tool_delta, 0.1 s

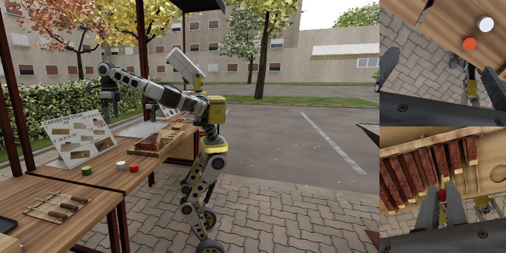R -260 326 1419, 1 100 1, 30 -1 96, 11. L -350 195 907, 0 100 0, -4 0 100, 110. Base. Camera 518, 0 26 97, 100 1 0

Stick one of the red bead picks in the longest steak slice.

R487433499501500500497 L500500500500500500500 B500500500
